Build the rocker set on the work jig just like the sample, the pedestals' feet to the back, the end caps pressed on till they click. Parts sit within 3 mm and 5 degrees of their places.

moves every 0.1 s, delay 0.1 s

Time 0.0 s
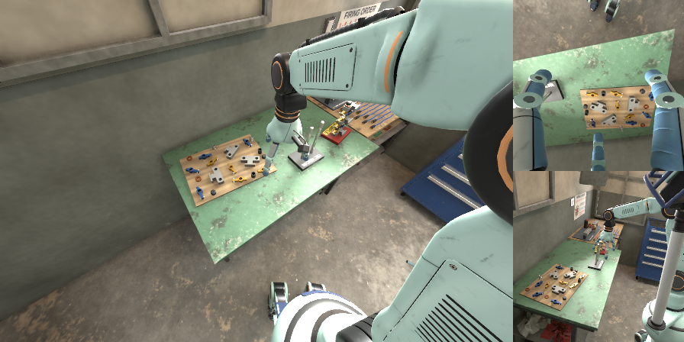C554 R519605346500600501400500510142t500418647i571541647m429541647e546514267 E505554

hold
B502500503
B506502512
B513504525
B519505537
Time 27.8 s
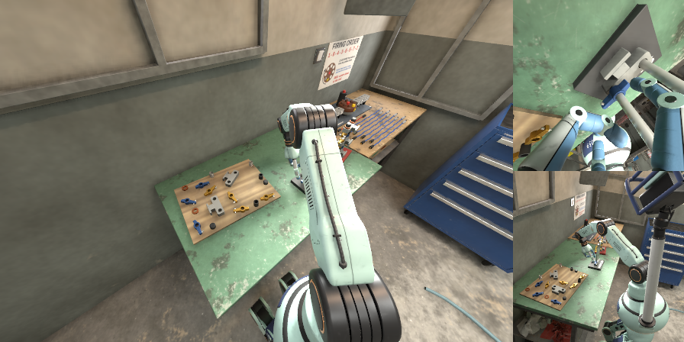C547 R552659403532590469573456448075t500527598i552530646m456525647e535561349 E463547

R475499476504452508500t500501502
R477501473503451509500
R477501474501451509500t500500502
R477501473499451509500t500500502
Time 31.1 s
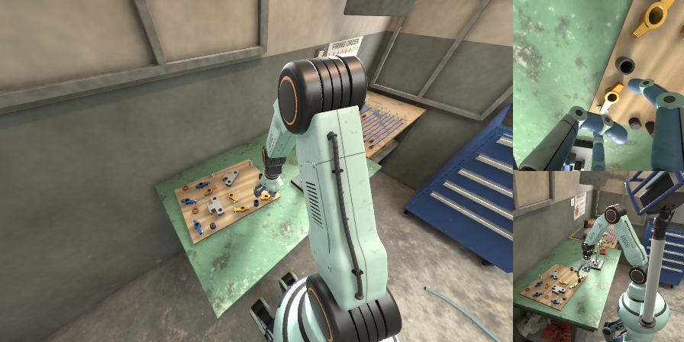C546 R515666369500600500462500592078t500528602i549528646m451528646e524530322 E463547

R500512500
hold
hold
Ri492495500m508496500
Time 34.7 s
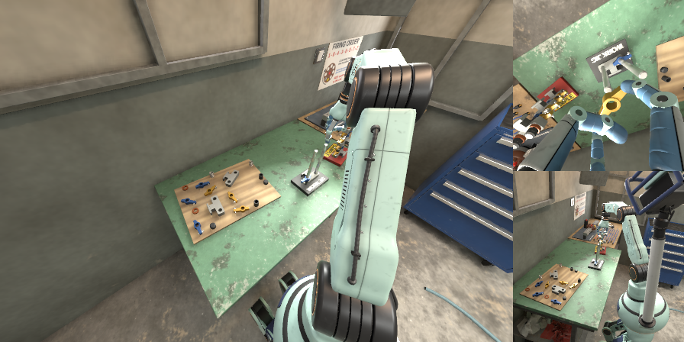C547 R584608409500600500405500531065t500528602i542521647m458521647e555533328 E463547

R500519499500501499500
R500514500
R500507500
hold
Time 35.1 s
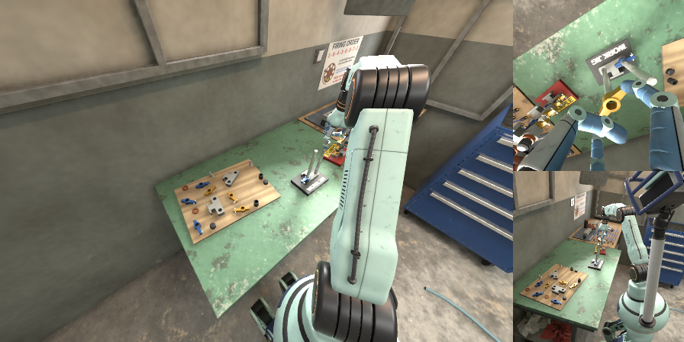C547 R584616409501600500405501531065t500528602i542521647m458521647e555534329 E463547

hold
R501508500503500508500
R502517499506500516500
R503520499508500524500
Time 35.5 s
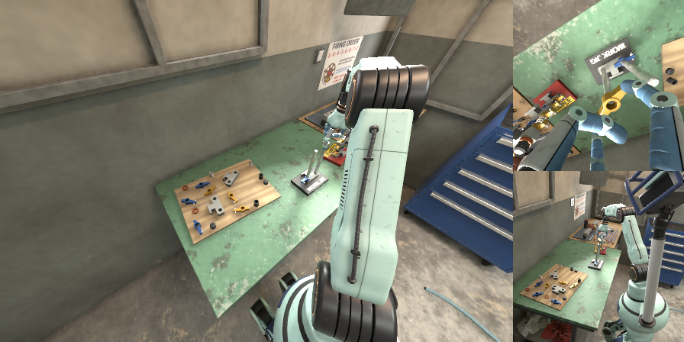C547 R584618409497600502405496531065t500528602i542521647m459521647e556535329 E463547

R503519499509500530500
R503523500509500529500
R502529500508500524500
R501538500505500514500
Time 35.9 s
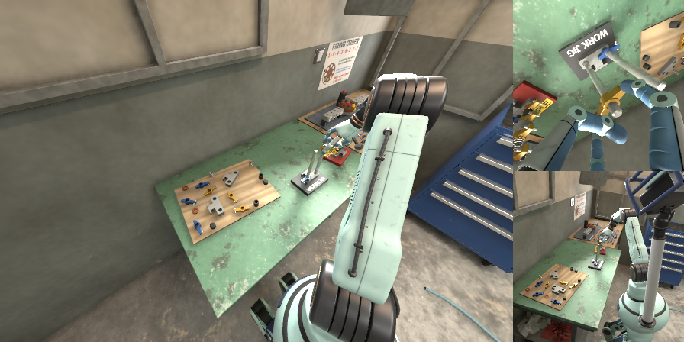C547 R584629409455588514416453527065t500528602i542520647m458520647e570542332 E463547

R500546501
R500548501
R500549500
R500546500
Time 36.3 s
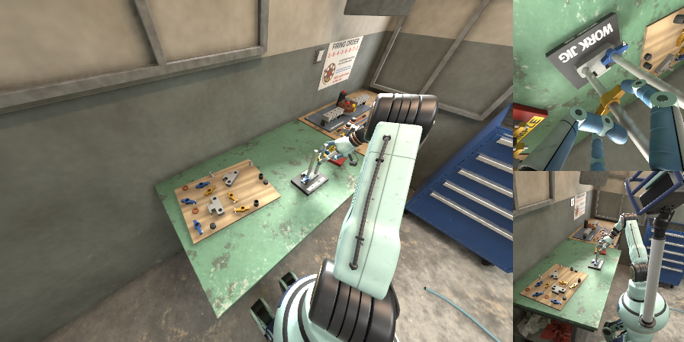C547 R584646409448584517420445526065t500528602i542521647m459520647e575550336 E463547

R500541500
R500530500
R500518500
R500507500
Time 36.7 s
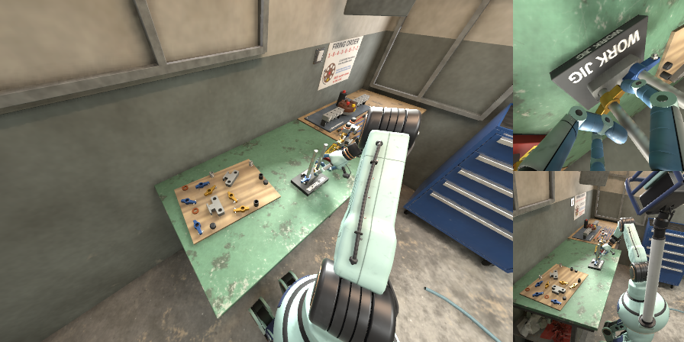C547 R584664409448584516420445526065t500528602i542521647m459520647e577559341 E463547

hold
R500500500
hold
Ri504502500m500500501
Ri507504500m500500501
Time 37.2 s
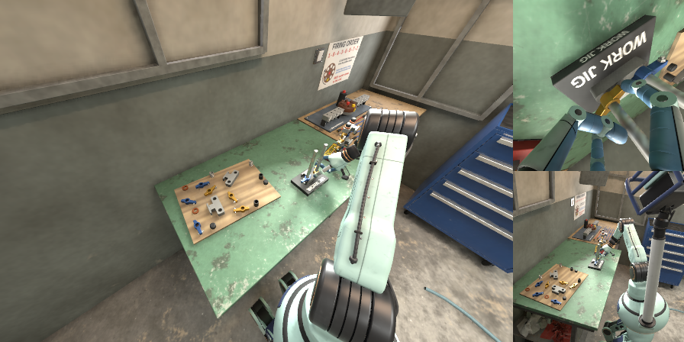C547 R584666409448584517420445526065t500528602i542521647m459520647e577560342 E463547

Ri509506500m501500500
Rm501500499
Ri499500500
Ri496497500
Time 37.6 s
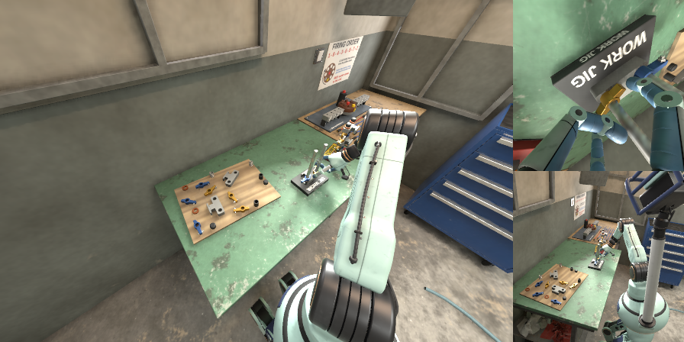C547 R584666409448584517420445526071t500528602i550526647m459520647e577560342 E463547

Ri495497500
hold
hold
hold
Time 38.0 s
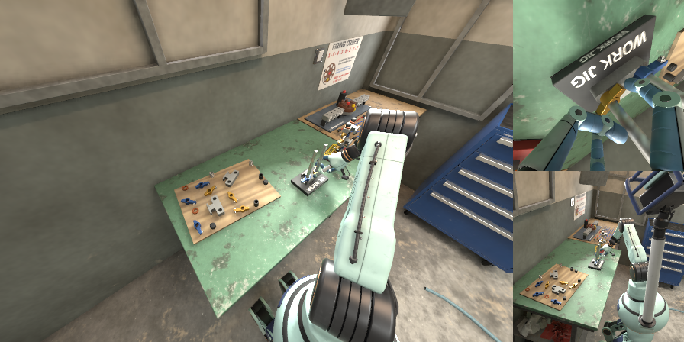C547 R584666409448584517420445526068t500528602i546523647m459520647e577560342 E463547

R500499500496500501500
R500497500492501503500
R500496500490505504500
R500497498491509504500
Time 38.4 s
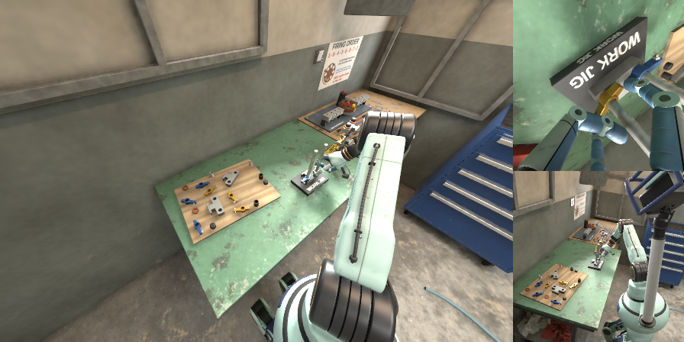C547 R584665409446583511422445532068t500528602i546523647m458521647e578562342 E463547

R499498496495516503500
R499500495498523501500
R498500494500527500500
R498500493500528500500
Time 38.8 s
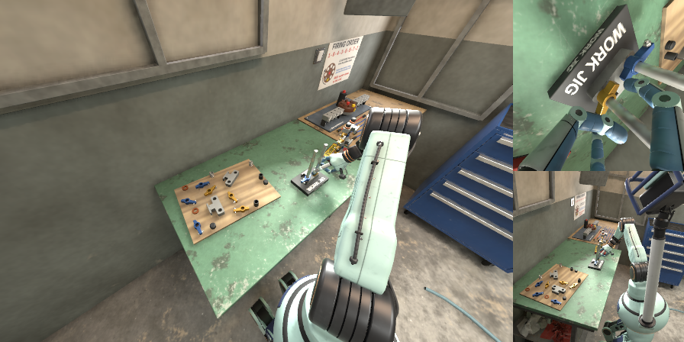C547 R583664407448582524440445558068t500528602i546523647m458521647e577556339 E463547

R498500494500525500500
R497500495500521500500
R498500497500511500500
hold
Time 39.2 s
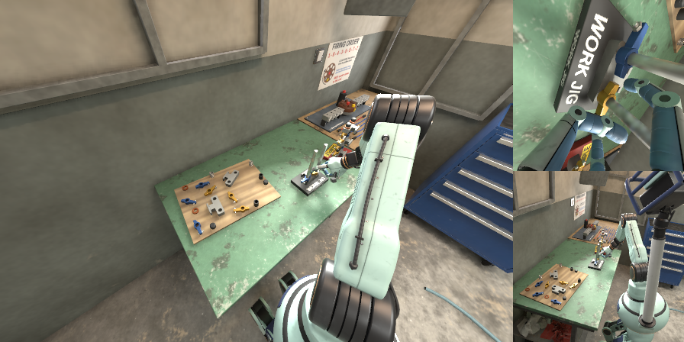C547 R583664406457582538460445573069t500528602i546523647m458521647e574549336 E463547

R500500500500500500500
hold
R500500501
R503500503
R507497505
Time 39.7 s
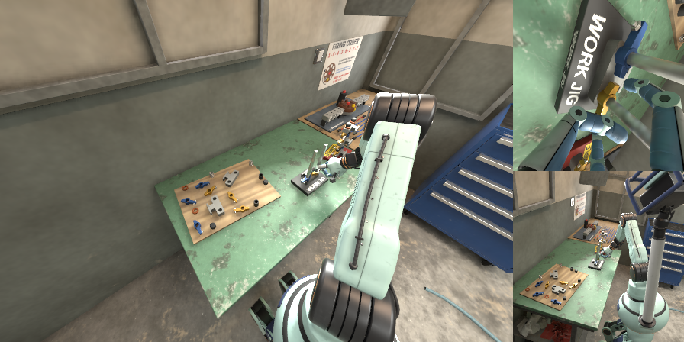C547 R583664406458582538460445574069t500528602i546523647m458521647e573548336 E463547

R506489504
R504482502i500502499
R502479501
R500482500
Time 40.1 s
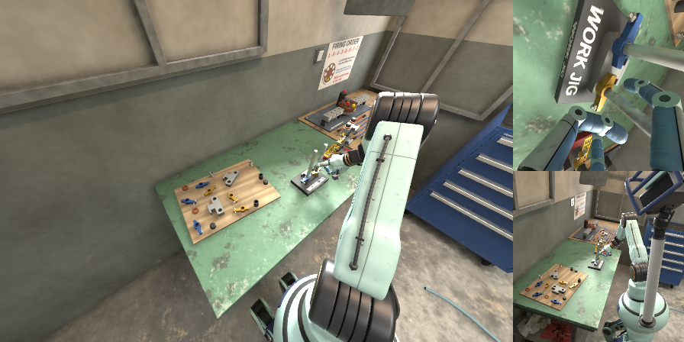C547 R585659407458582538460445574068t500528602i546524647m459521647e573546334 E463547

R500489500i500502500
hold
hold
R500500500
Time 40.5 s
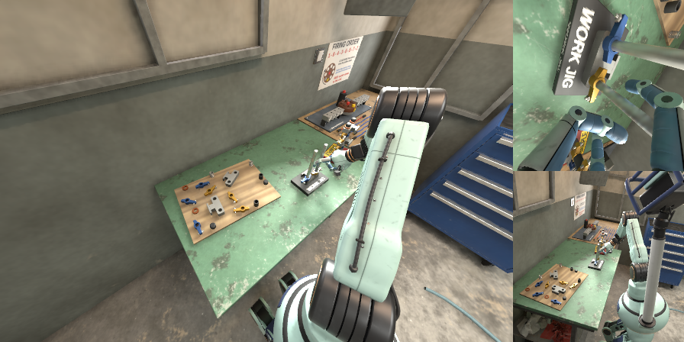C547 R585655407458582538460445574069t500528602i546526646m459521647e573544333 E463547

R500500498t500489517i494497500m507499500
R500499487499497499500t500454542i489494500m512496500
R499498472498493498500t500445541m512496500
R498497456498489497500i490494500m511495500
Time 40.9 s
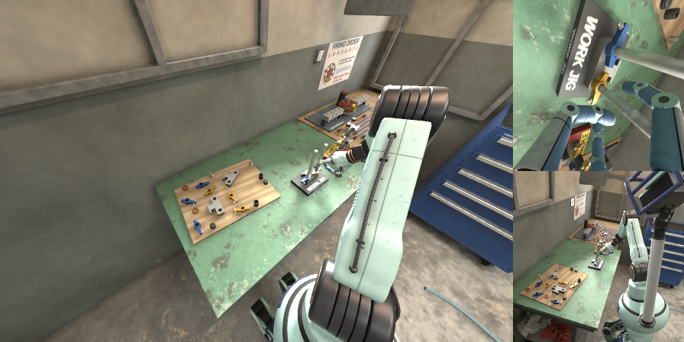C547 R585655403457583536457446573044t500505631i539523647m466519647e573543332 E463547

R496497446497485496500i490494500m505498500
R485497444495481493500t500490502i490494500m505497500
R471497451494479491500t500472501i496498500
R455497470494479489500t500485500i496498500
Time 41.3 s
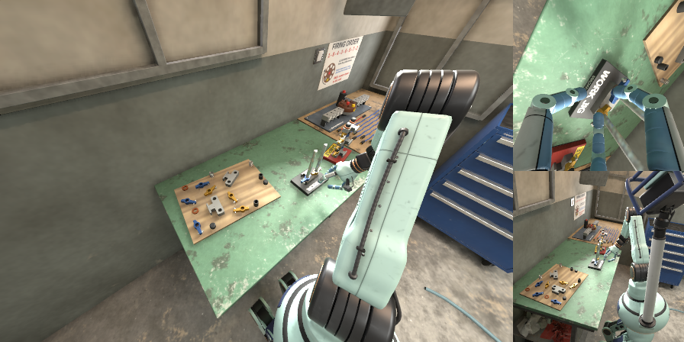C546 R578653378459589520434456560048t500466647i527516647m475515647e566532323 E463547

R443498488495480487500t500503499i497498500
R437499501496481487500t500512499
R437499506496482487500t500512500i498499500
R438499507497483487500t500501499i497498499m503499499
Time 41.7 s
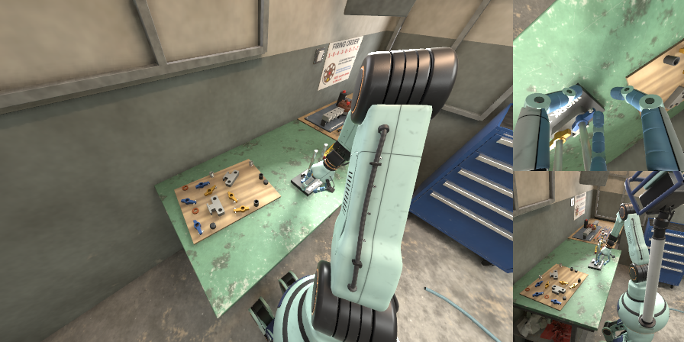C547 R553653376474596504412475540044t500466647i525514647m476514647e547527321 E463547

R438499508499484488500t500503499i493496498m507496498
R437500511500484488500t500501500i499499500m501499500
R440501515501485488500t500506499i496498498m504498498
R446504525501487491500t500503501i504502501m496502501
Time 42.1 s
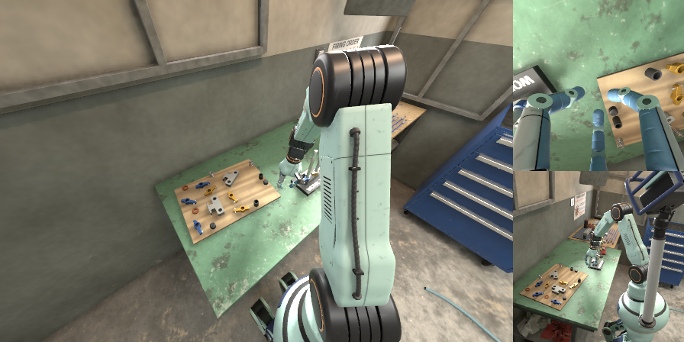C546 R529653380491600499402491520037t500468646i521512646m479512646e535527320 E463547

R452507535501489493500t500501500i500501500m499500500
R463510544501493496500t500501501i504502502m496502502
R473511549501496499500m498502501
R483510541
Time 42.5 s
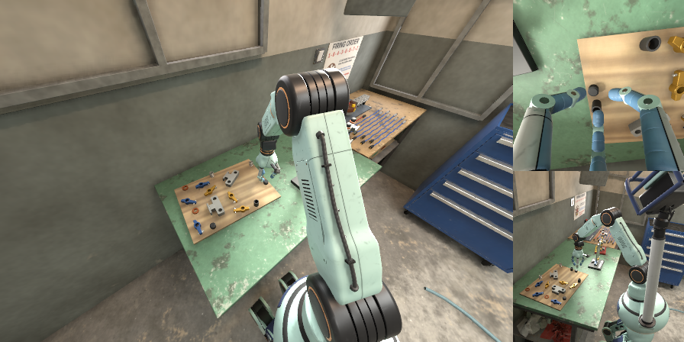C547 R510656396501600500400501506038t500471646i523513646m477513646e524536329 E463547

R490508528m499501500
R496504514
R499501505
hold
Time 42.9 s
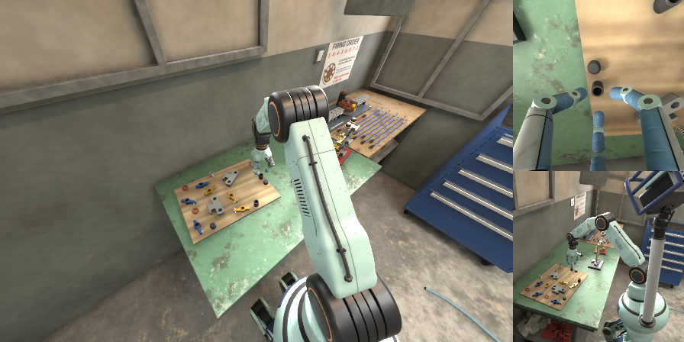C547 R506659407500600500400500505040t500472647i524514647m476514647e521546337 E463547

hold
R501511500500499500500
R502522500
R501525501
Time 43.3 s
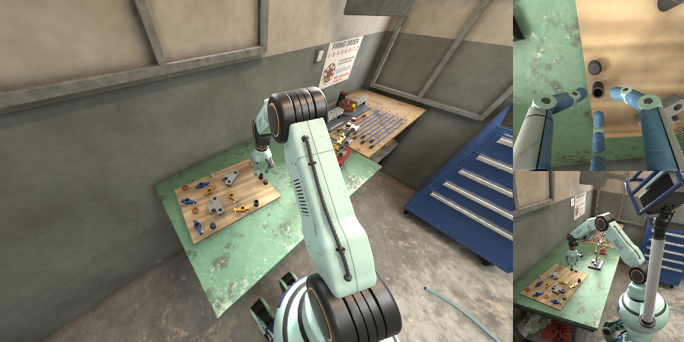C547 R506664407500600500400500504040t500472647i524514647m476514647e521548339 E463547

R500520501
R500511500
hold
hold
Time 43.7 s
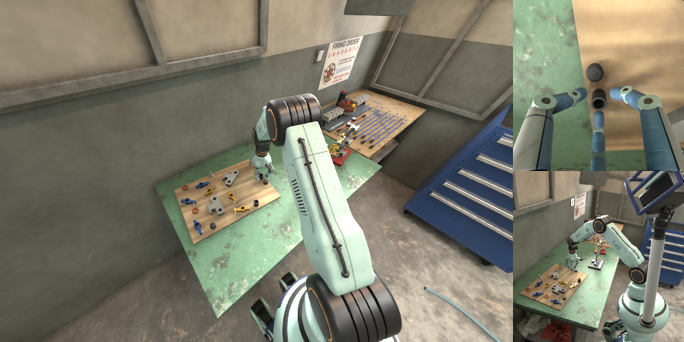C547 R506669407500600500400500504040t500472647i524514647m476514647e520551341 E463547

R500500500
Rt500505500i495497500m505497500
hold
Rt500505500i495497500
Rt500505500i495497500m505497500
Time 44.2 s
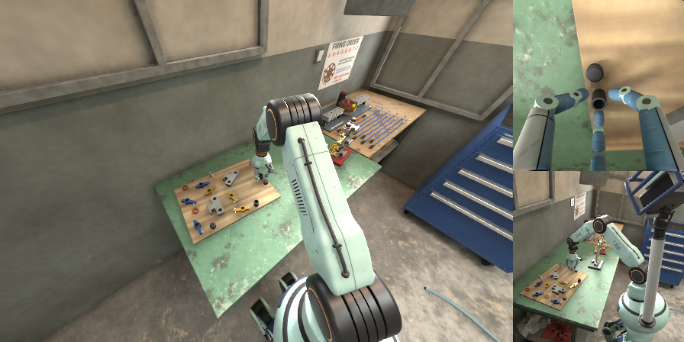C547 R506669407500600500400500504033t500476647i521512647m479513647e520551341 E463547

Rt500505500i495497500m505497500
Rt500505500i495497500m505497500
Rt500505500i494497500m505497500
Rt500503500i498499500m503498500
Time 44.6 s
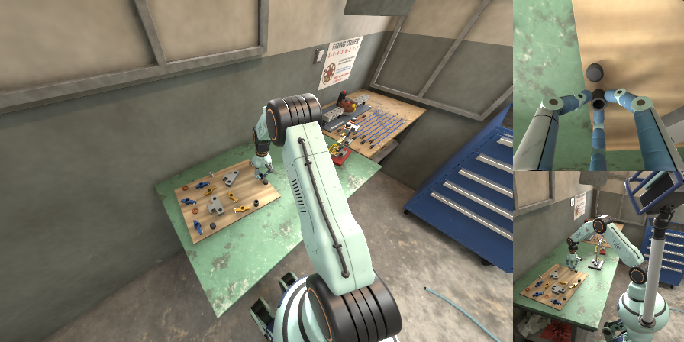C547 R506669407500600500400500504022t500481647i516509647m484510647e520551341 E463547

Rt500503498i494497497m505497497
Rt500506496i490495494m509495494
Rt500509495i487493492m512493493
Ri488494494
Ri489494494
hold
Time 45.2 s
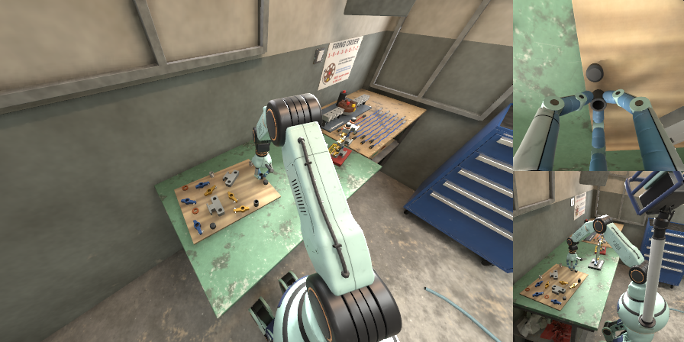C547 R506669407500600500400500504018t500483646i514508646m485508646e520551341 E463547

hold
R500488500
R502474500
R511465500
R522460500
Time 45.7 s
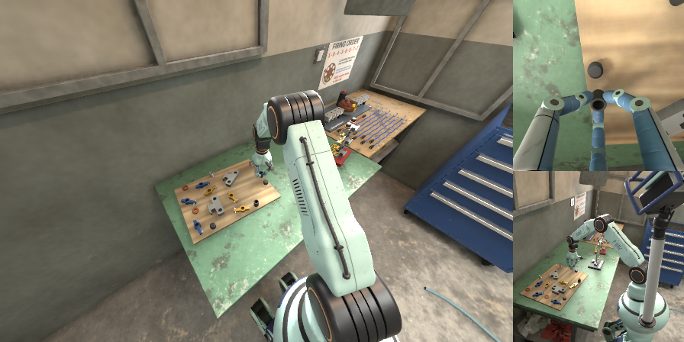C547 R507664407500600500400500505018t500483646i514508646m485508646e521548339 E463547

R533458501
R541460501
R543461501
R544462501
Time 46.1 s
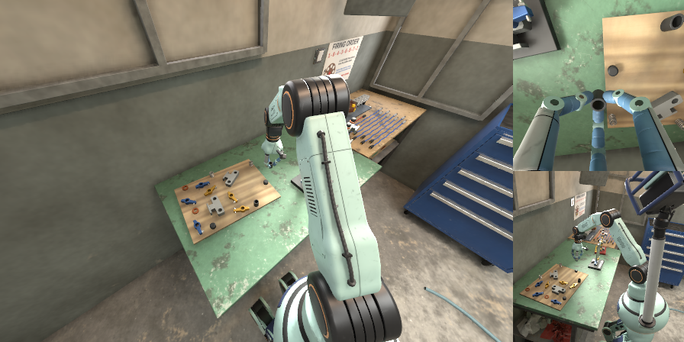C547 R520646407500600501400500505018t500483646i514508646m485508646e528539333 E463547

R545463502
R545464502
R547466501
R548468502
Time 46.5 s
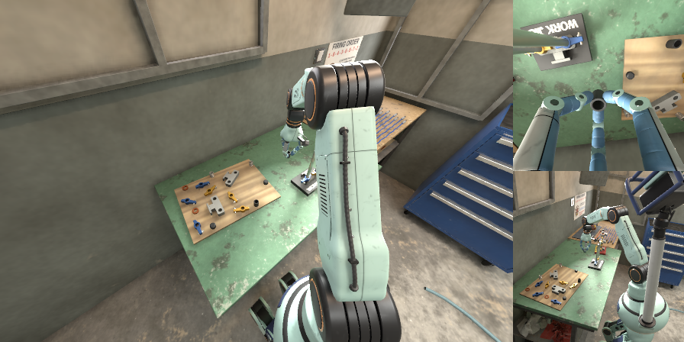C547 R540629408500600500400500504018t500483646i514508646m485508646e537532327 E463547

R549470502
R549471502500500500500
R549473501
R547476501
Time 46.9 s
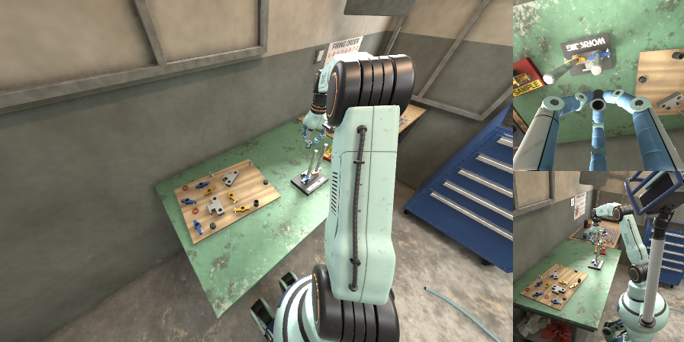C547 R562616408500600500400500505018t500483646i514508646m485509646e545530326 E463547

R537482501
R525488501
R512494501
R503498500
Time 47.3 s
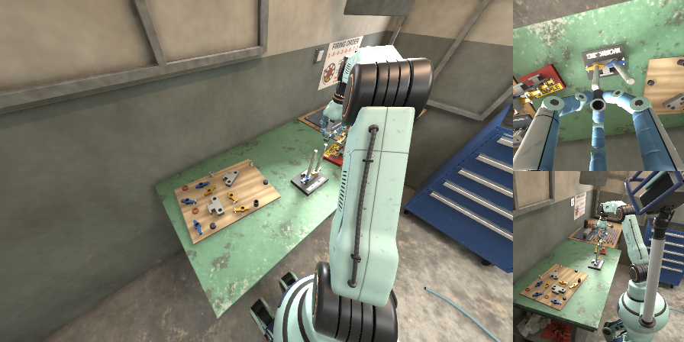C547 R578607409500600500400500505018t500483646i515508646m485509646e552532326 E463547

hold
hold
R499510500
R499519500
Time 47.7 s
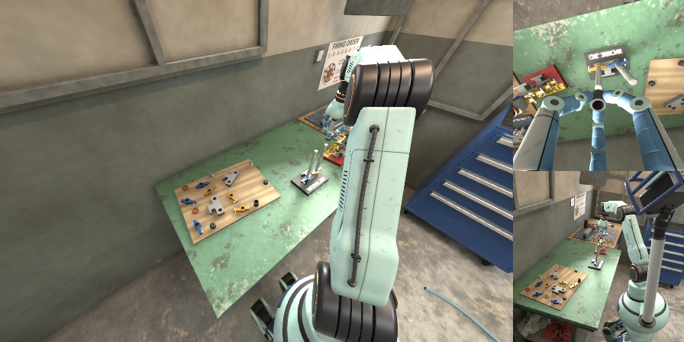C547 R579607409500600500400500505018t500483646i514508646m485509646e552532326 E463547

R499520500
R500515500
R500507500
R500502500
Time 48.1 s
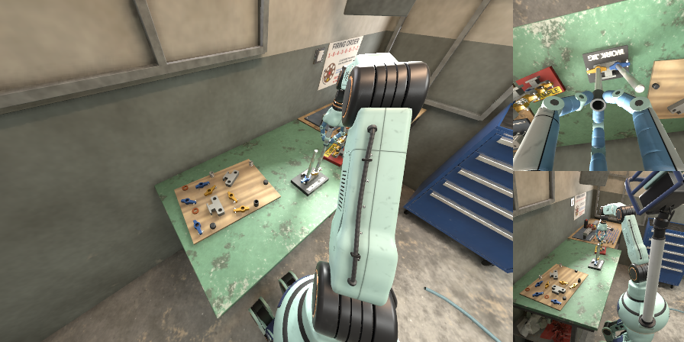C547 R579615409500600500400500505018t500483646i514508646m485509646e553533328 E463547

hold
hold
R500510500500500504500
R501522500500500510500
R504529500499500521500
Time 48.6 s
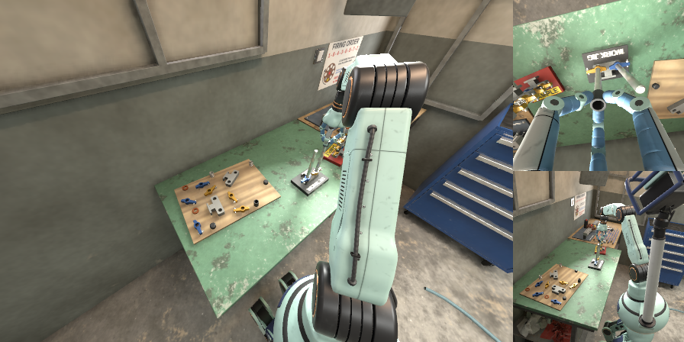C546 R579617409498600500400498505018t500483646i515507646m485509646e553534328 E463547

R506531501499500530500
R506533501499500534500i489496495
R505534501500500532500
R503541501500500521500t500506499i487496494m511491494
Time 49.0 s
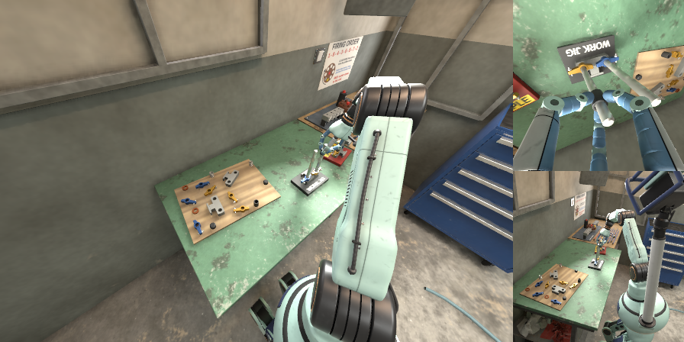C546 R579630409460592498408460505018t500484645i515508647m485510647e567546336 E463547

R501547501500501510500
R499546501t500504499
R499543501i486494493m512489493
R499533501
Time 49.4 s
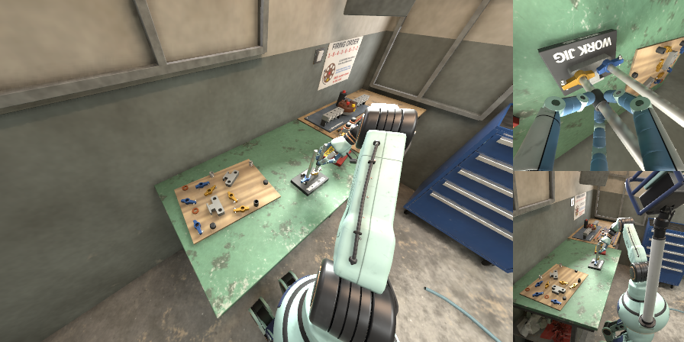C546 R580648409443582498418443505019t500485645i516509647m484511648e576560342 E463547

R499520501
R499509501t500504499i486496493m513490492
hold
hold
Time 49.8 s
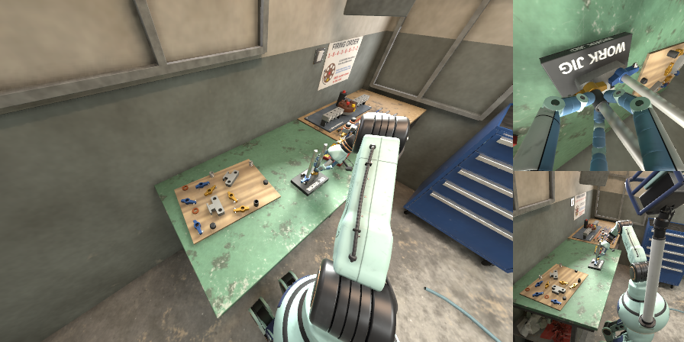C546 R580658409443582498418443505018t500485645i515509647m484511648e577564345 E463547

hold
Rt500501500i492497497m507494496
Rt500500501i499500500m501499500
Rt500498500i502501500m498501500
Rt500495500i503502500m497501500
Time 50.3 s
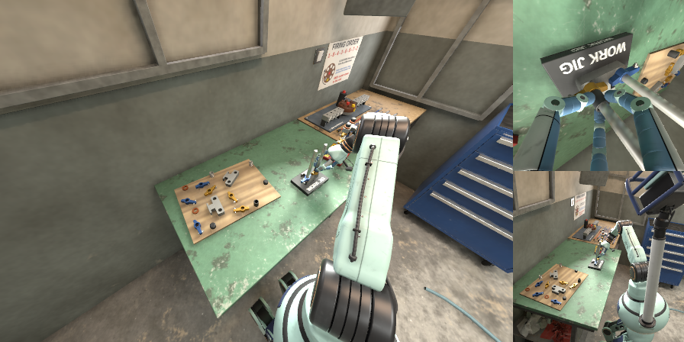C546 R580658409443582499418443505021t500485645i517510648m483512648e577565344 E463547

Rt500489500i508504499m492504499
Rt500486501i509505499m492503499
Rt500488502i506503499m494502499
Rt500488503i502501500
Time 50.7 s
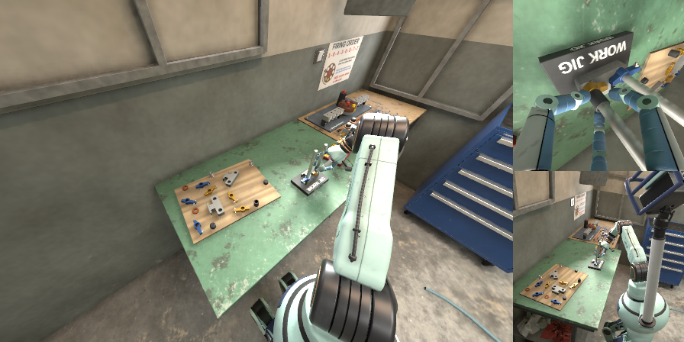C547 R580658409443582498418443505036t500477644i524514647m477515647e577565344 E463547

Rt500488503
Rt500500501m500499500
Rt500504500
hold
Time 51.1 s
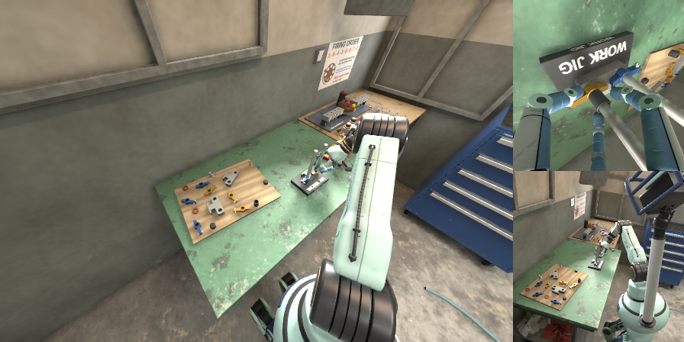C547 R580658409443582498418443505044t500468647i525514647m475514647e577565344 E463547

hold
R511490500t500502500m501500500
R520478501
R521464501
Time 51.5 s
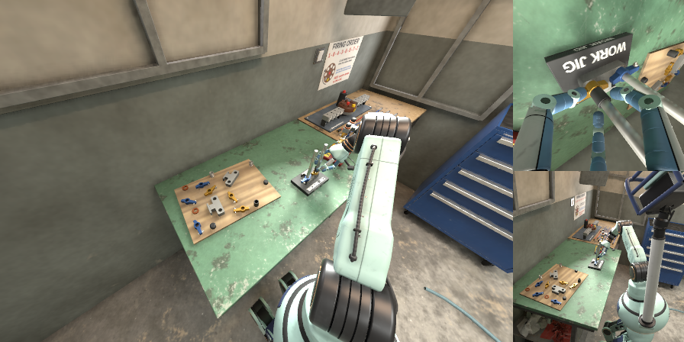C547 R583655409443582499418443506040t500472647i525514647m476514647e578565344 E463547

R517452500
R509443500
R502439500
R496438501500501499500
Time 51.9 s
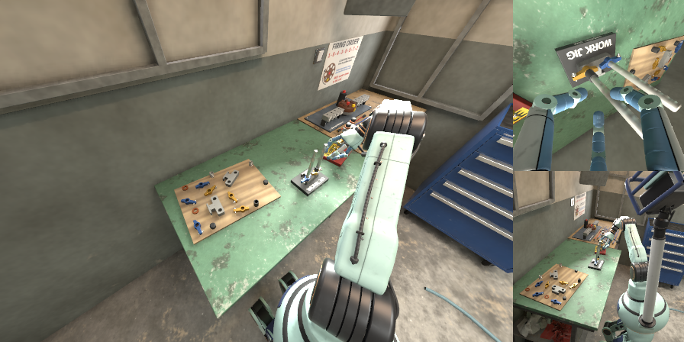C547 R589633409443582499418443506040t500472647i524514647m476514647e580559340 E463547

R489439502500504498500
R475445505499509496500
R462453508499514494500
R450467510498518492500
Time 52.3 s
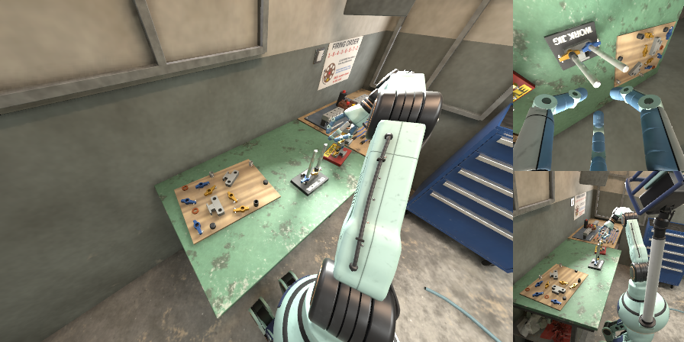C547 R581608411447585504416447514040t500472647i524514647m476514647e573546334 E463547

R441479512498522490500
R438491513497524489500
R437498514496524489500
R437502515495524490500
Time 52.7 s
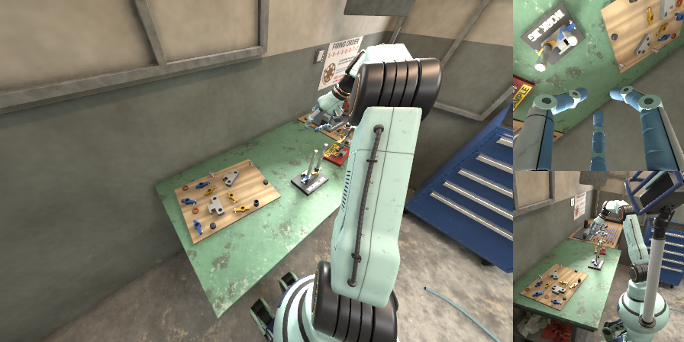C546 R556600417464592516419461544040t500473647i524514647m476514647e554531326 E463547

R438506515494524491500
R439513514493524491500
R441522514493523492500
R447533513493521494500
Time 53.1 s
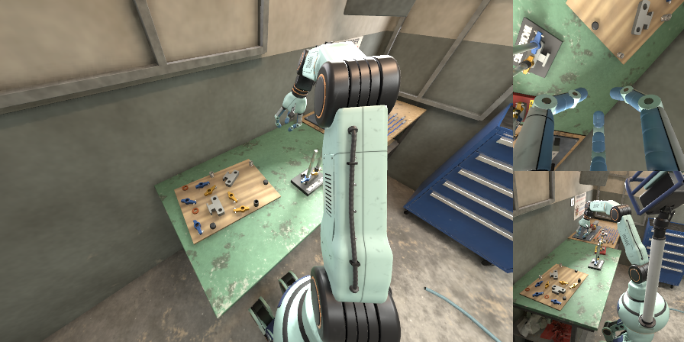C546 R529605423484597516436478574040t500473647i524514647m476514647e539531326 E463547

R454541512494518495500
R461549510495516496500
R467553508495514497500
R470556508495512497500
